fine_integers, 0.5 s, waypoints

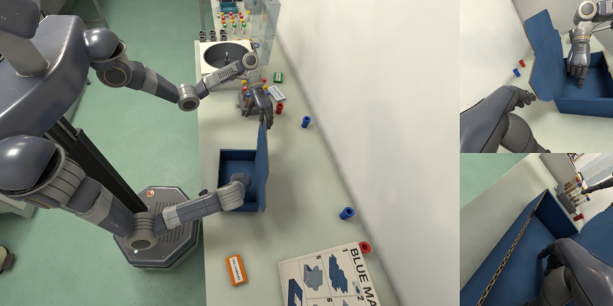R 512 -44 15, 22 0 -98, 4 100 1, 59, tips 12 -4 124, 13 96 126, 6 44 73, -10 40 65, -21 39 59. L 570 224 139, -12 -29 -95, -56 81 -17, 96, tips 16 13 123, 21 -105 124, 4 -106 126, -13 -107 121, -27 -101 104. Base. Camera 487 -425 838, -2 57 -82, 100 3 0
51185,-4365,1547,655,29171,2,5868,1235,-357,12402,1342,9645,12590,641,4376,7266,-974,4020,6500,-2144,3906,5868,56982,22404,13911,8458,-27958,3619,9600,1553,1271,12287,2116,-10516,12442,369,-10586,12581,-1263,-10654,12139,-2695,-10098,10399,0,0,0

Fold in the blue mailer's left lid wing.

51155,-4567,-95,662,29331,-64,5944,1524,-322,12456,1477,9734,12583,642,4377,7277,-983,3997,6431,-2097,3885,5787,51705,20329,12947,9848,-28510,4691,9590,1551,1220,12334,2086,-10537,12458,365,-10606,12578,-1251,-10688,12170,-2758,-10411,10237,1,4,-1
